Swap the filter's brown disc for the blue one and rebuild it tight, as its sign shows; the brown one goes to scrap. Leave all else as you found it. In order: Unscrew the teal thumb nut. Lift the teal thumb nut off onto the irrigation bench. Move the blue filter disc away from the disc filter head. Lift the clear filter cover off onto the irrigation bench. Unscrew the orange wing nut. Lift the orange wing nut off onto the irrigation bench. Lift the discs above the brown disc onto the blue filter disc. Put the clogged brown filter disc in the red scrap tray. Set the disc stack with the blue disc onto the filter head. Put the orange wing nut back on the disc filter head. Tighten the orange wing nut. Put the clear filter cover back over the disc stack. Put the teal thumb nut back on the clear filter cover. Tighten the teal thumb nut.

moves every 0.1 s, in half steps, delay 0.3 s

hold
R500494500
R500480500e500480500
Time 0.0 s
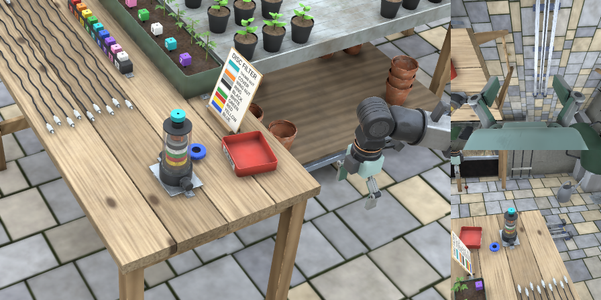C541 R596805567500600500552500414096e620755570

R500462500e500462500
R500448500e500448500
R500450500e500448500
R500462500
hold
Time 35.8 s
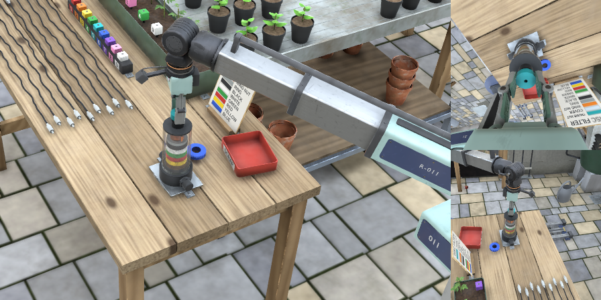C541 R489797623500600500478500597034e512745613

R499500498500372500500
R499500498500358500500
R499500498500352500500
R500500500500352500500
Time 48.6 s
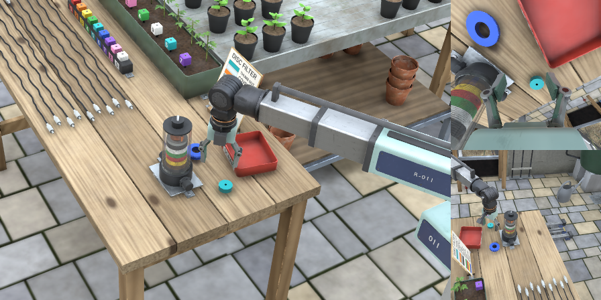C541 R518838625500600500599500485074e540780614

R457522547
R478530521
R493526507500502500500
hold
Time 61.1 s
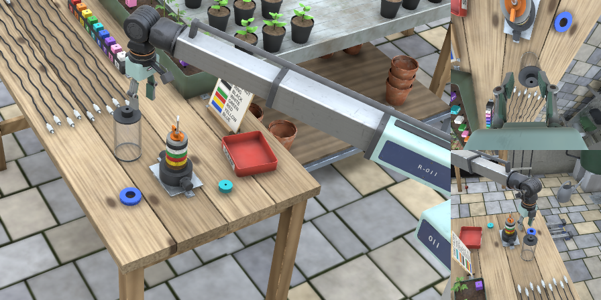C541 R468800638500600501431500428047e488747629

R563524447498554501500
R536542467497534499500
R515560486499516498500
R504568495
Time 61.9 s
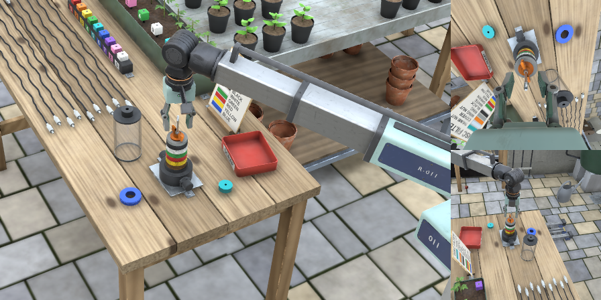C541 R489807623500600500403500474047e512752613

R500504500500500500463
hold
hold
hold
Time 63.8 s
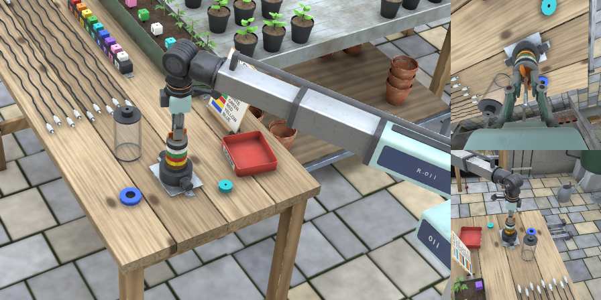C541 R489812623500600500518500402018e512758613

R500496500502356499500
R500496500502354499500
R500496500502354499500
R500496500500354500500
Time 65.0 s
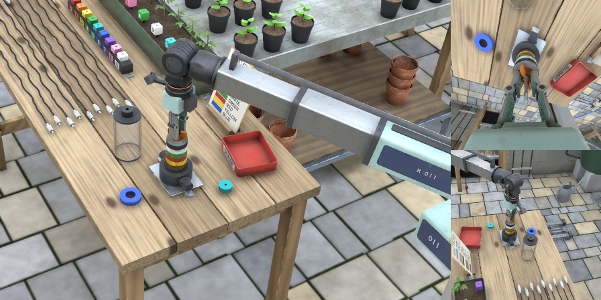C541 R489812623500600500555500584018e512757613

R500494500500500500514
hold
hold
hold
R500504500500528500534
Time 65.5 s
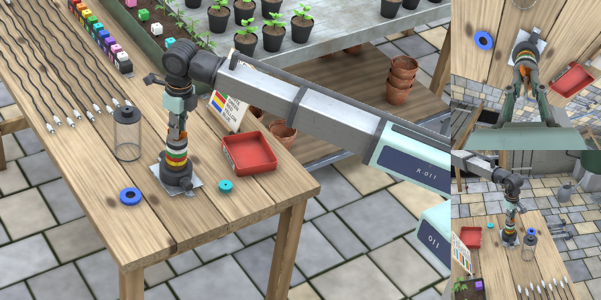C541 R489812623500600500553500585020e512757613

R502502499500574500500
R500502500500620500500
R500502500500644500500
R500502500500654500500
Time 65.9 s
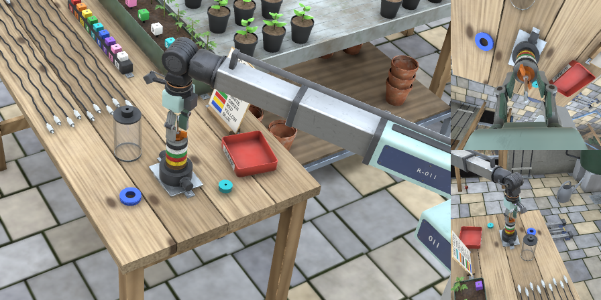C541 R489811623500600500558500581055e512757613

R500500500500656500500
R500500500500658500500
R500500500500658500500
R500500500500658500500
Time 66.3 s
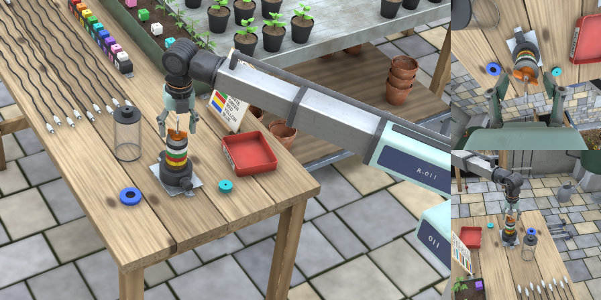C541 R489811623500600500599500515066e512757613

R500500500500656500500
R500500500500656500500
R500500500500656500500
R500502500500656500500
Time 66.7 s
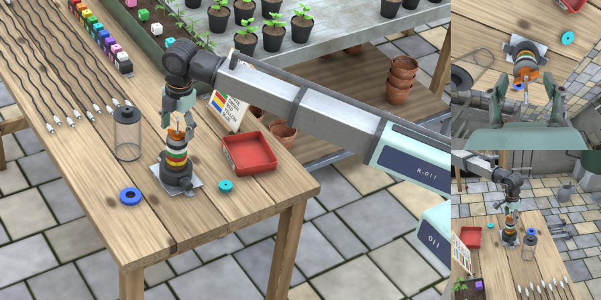C541 R489811623500600500580500441066e512757613

R500502500500658500500
R500502500500658500500
R500500500500658500500
R500500500500656500500
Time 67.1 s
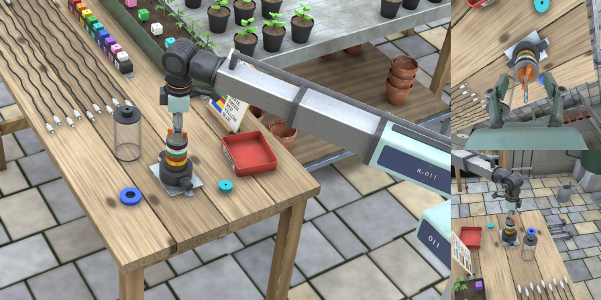C541 R489811623500600500505500400066e512757613

R500500500500656500500
R500500500501656502500
R500500500501658502500
R500500500501658502500
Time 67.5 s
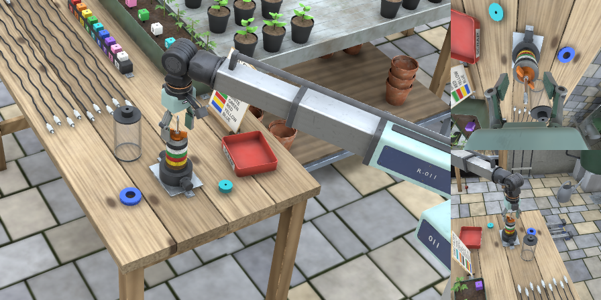C541 R489812623501600500418501443066e512757613

R500500500498658501500
R500502500498656501500
R500502500500656500500
R500502500500656500500
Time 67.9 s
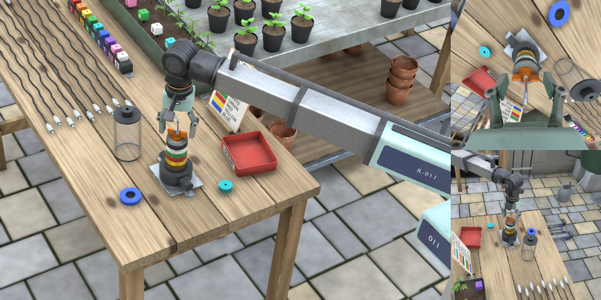C541 R489812623500600501404500528066e512757613

R500500500500656500500
R500500500500640500500
R500500500500610500500
R500500500500572500460
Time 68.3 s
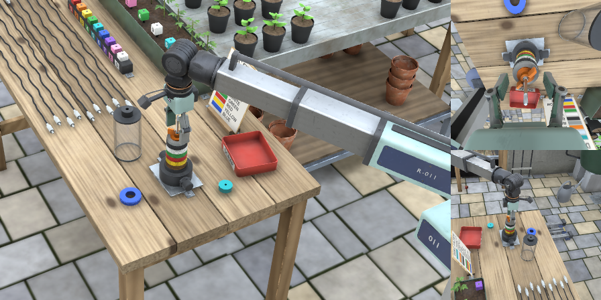C541 R489812623500600500451500587066e512758613

R500500500500538500460
R500500500500514500460
R500500500500504500460
R500500500500500500461
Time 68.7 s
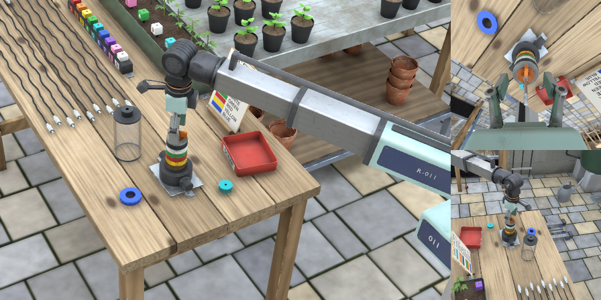C541 R489812623500600500521500598066e512758613

hold
hold
hold
R500500500500474500500
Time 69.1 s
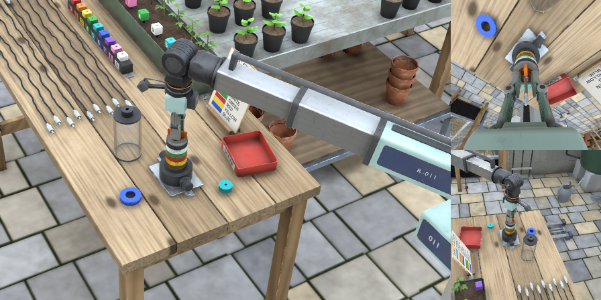C541 R489812623500600500524500597019e512758613

R500500500500428500500
R500500500500386500500
R500500500500362500500
R500498500500354500500
R500498500500350500500
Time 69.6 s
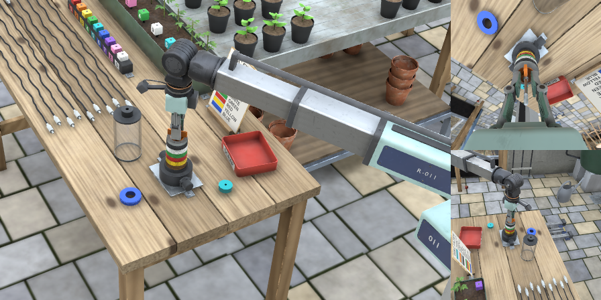C541 R489812623500600500512500599019e512758613

R500498500500350500500
R500498500500350500500
R500498500500350500500
R500498500500350500500
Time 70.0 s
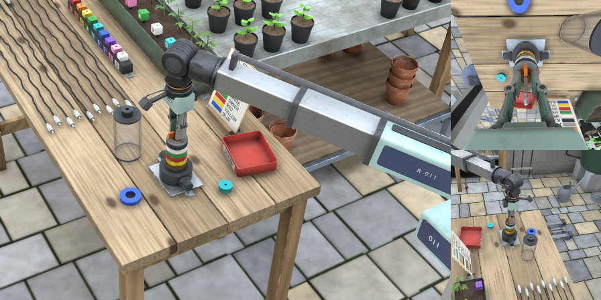C541 R489812623500600500445500584019e512758613

R500498500500350500500
R500498500500350500500
R500496500500350500500
R500496500500350500500
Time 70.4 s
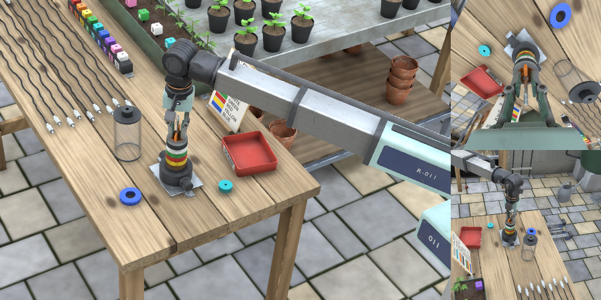C541 R489812623500600500400500503019e512758613

R500496500500350500500
R500496500500350500500
R500496500500350500500
R500496500500350500500
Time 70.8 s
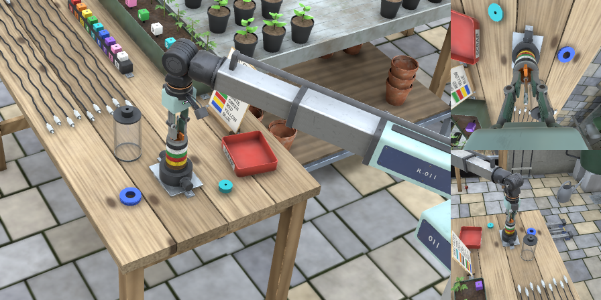C541 R489812623500600500432500427019e512757613

R500496500500350500500
R500496500500350500500
R500496500500350500500
R500494500500350500500
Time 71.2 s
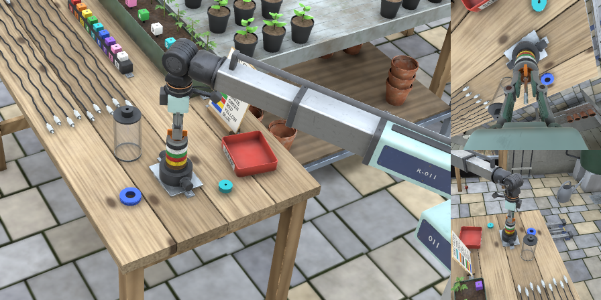C541 R489812623500600500499500400019e512757613

R499494498500350500500
R499494498500350500500
R499494498500350500500
R500494500500350500500
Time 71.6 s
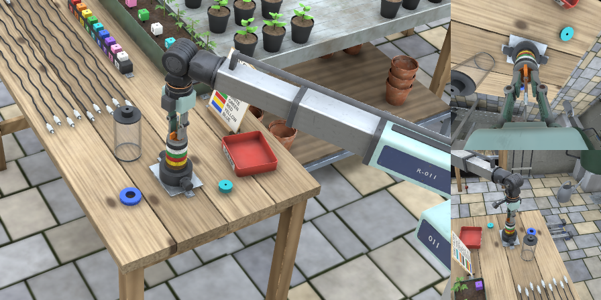C541 R489812623500600500582500442019e512757613

R500494500500350500500
R500494500500350500500
R500494500500374500500
R500494500500420500500
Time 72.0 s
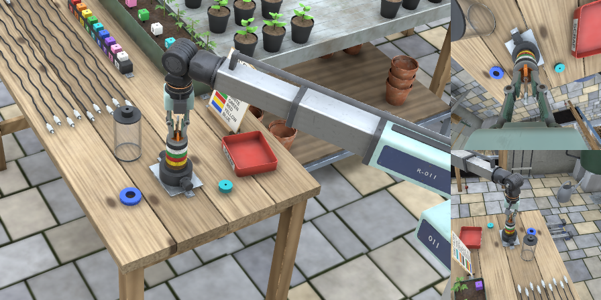C541 R489812623500600500597500523019e512757613

hold
hold
hold
hold
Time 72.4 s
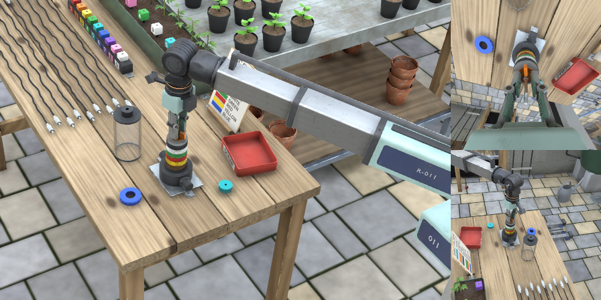C541 R489812623500600500557500582019e512757613

R500494500500500500513
hold
hold
hold
R502502499500508500534
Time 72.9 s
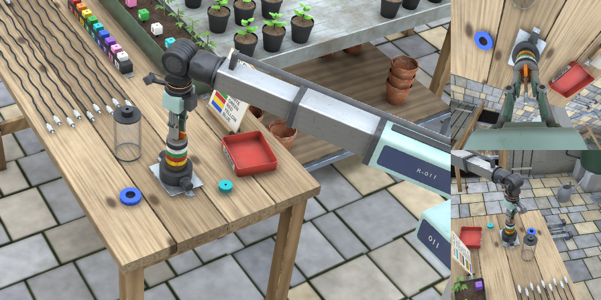C541 R489812623500600500553500585019e512757613

R502502499500548500500
R502500499500596500500
R500502500500636500500
R500502500500652500500
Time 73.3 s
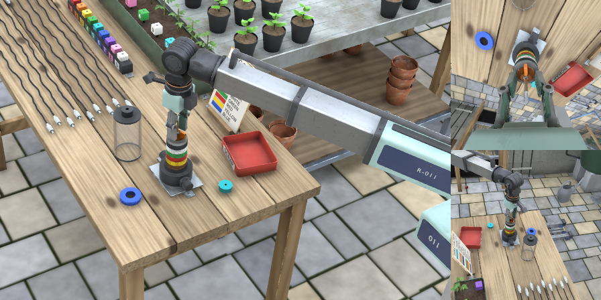C541 R489811623500600500553500585035e512757613

R500502500500656500500
R500500500500656500500
R500500500500656500500
R500500500500656500500
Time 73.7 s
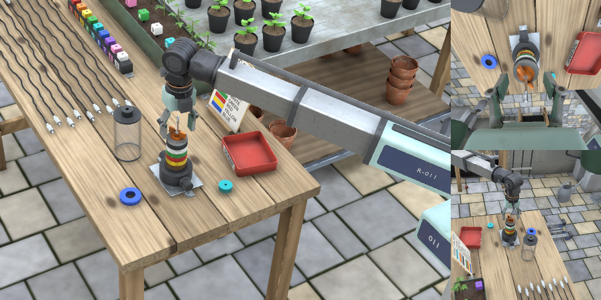C541 R489811623500600500593500536066e512757613

R500500500500658500500
R500500500500658500500
R500500500500658500500
R500500500500656500500
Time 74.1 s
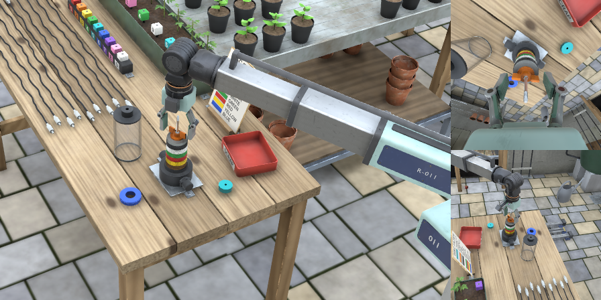C541 R489811623500600500587500450066e512757613

R500500500500656500500
R500502500500656500500
R500502500500658500500
R500502500500658500500
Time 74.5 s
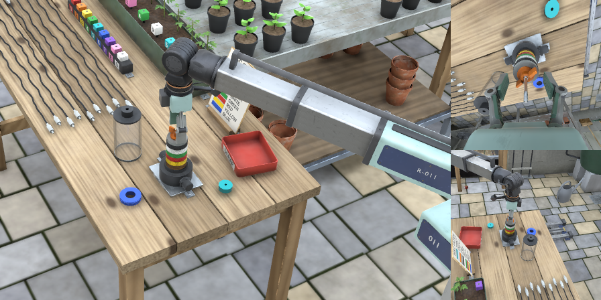C541 R489811623500600500515500401066e512757613

R500500500500658500500
R500500500500656500500
R500500500500656500500
R500500500500656500500
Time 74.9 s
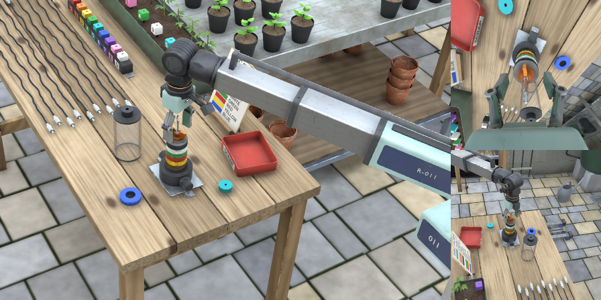C541 R489811623500600500433500426066e512757613

R500500500500658500500
R500500500501658502500
R500500500501658502500
R500502500500656500500
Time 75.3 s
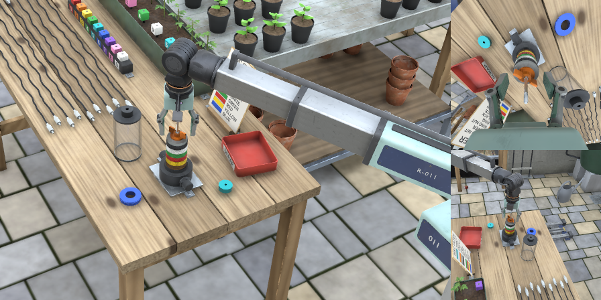C541 R489811623500600500400500506066e512757613

R500502500500656500500
R500502500500652500500
R500500500500626500500
R500500500500592500460
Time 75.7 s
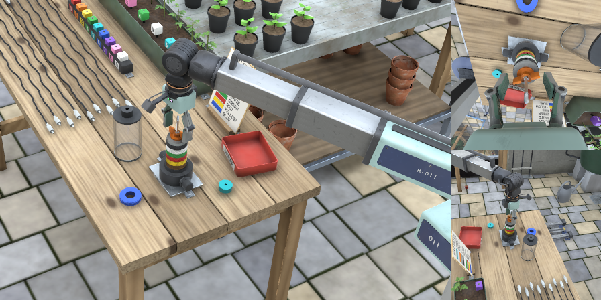C541 R489811623500600500434500575066e512757613

R500500500500552500460
R500500500500524500460
R500500500500508500460
R500500500500502500460
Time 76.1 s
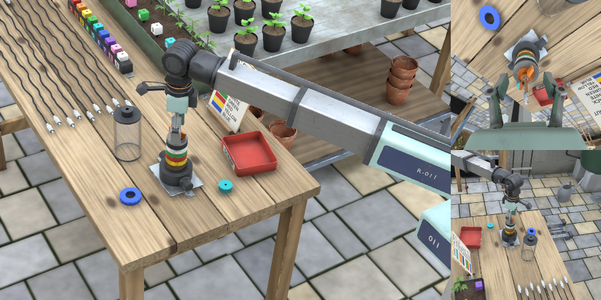C541 R489812623500600500514500599066e512757613

R500500500500500500477
hold
hold
R500500500500492500500
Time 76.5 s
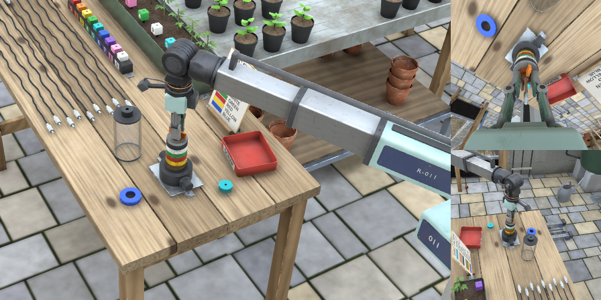C541 R489812623500600500525500597018e512757613

R500500500500452500500
R500498500500406500500
R500498500500370500500
R500498500500356500500
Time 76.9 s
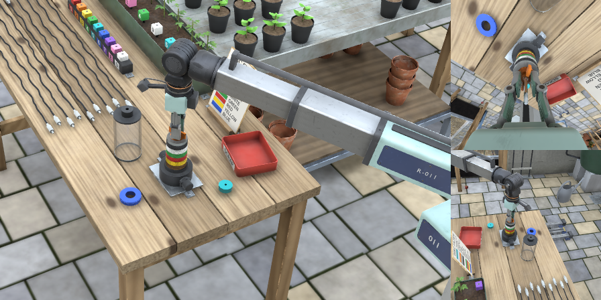C541 R489812623500600500524500597018e512757613

R500498500500352500500
R500498500500350500500
R500498500500350500500
R500498500500350500500
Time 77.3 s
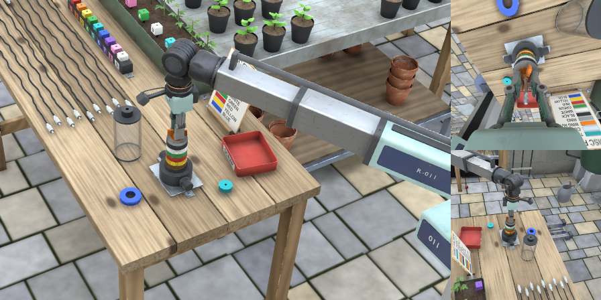C541 R489812623500600500454500589018e512757613

R500498500500350500500
R500496500500350500500
R500496500500350500500
R500496500500350500500
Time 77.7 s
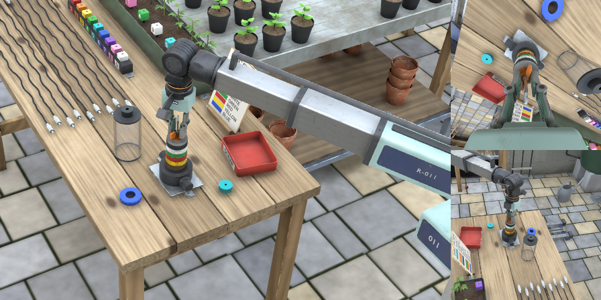C541 R489812623500600500403500524018e512757613

R500496500500350500500
R500496500500350500500
R500496500500350500500
R500496500500350500500
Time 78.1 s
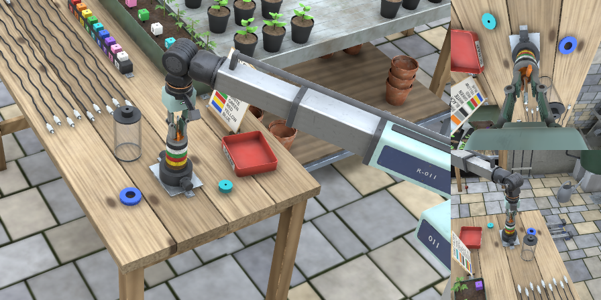C541 R489812623500600500418500443018e512757613

R500496500500350500500
R500494500500350500500
R500494500500350500500
R500494500500350500500
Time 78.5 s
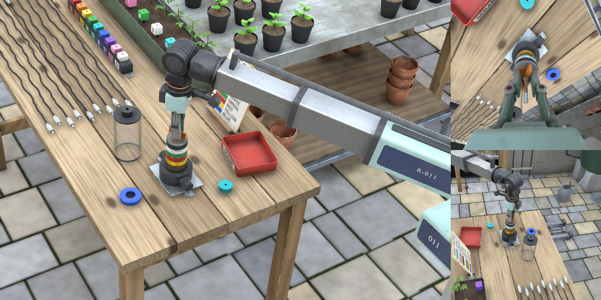C541 R489811623500600500489500401018e512757613

R500494500500350500500
R500494500500350500500
R500494500501350502500
R500494500501350502500
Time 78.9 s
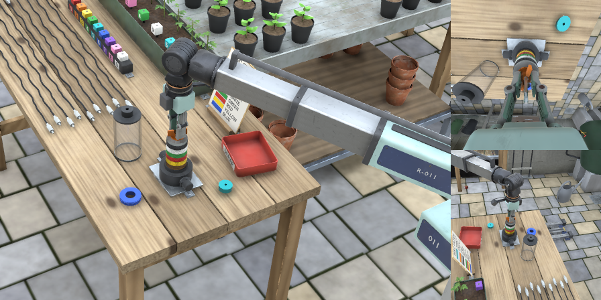C541 R489811623500600500567500426018e512757613

R500494500501350502500
R500494500500350500500
R500494500500350500500
R500492500500356500500
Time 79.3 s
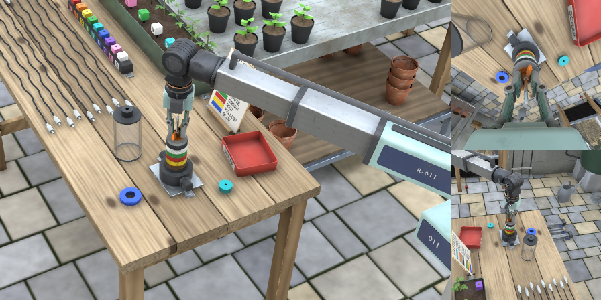C541 R489811623500600500600500502018e512757613

R500492500500396500500
hold
hold
hold
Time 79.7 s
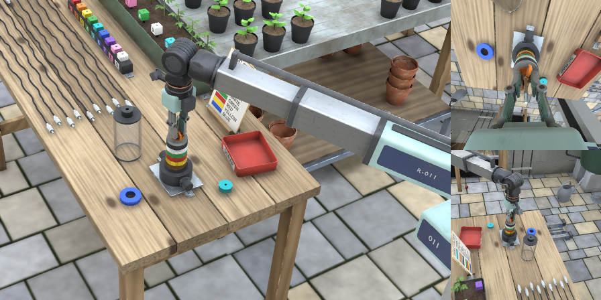C541 R489811623500600500566500576018e512757613

R500494500501498502500
hold
hold
R500494500500500500500
